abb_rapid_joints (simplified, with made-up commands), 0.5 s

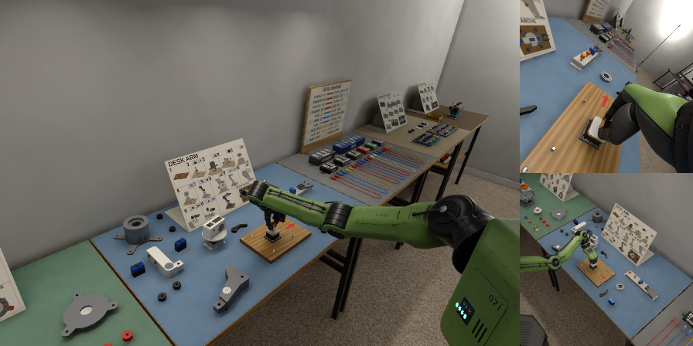R joints 35 46 49 -105 102, 403 -644 79, -1 1 -100, -73 -69 1, 5, tips 15 32 124, 16 57 126, 7 45 62, -10 43 55. Torso joints 712. Base. Camera 519 350 826, -4 -89 -46, -100 2 6
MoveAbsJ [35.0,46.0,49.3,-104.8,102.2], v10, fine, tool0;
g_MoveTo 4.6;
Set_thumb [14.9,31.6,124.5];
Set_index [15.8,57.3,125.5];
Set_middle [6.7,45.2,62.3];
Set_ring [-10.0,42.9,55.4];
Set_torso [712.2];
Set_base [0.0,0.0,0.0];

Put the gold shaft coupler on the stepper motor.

MoveAbsJ [34.7,45.5,48.2,-103.1,102.4], v20, fine, tool0;
g_MoveTo 0.0;
Set_thumb [15.8,45.7,120.4];
Set_index [17.8,43.7,120.7];
Set_middle [6.6,45.2,62.1];
Set_ring [-9.9,42.1,55.9];
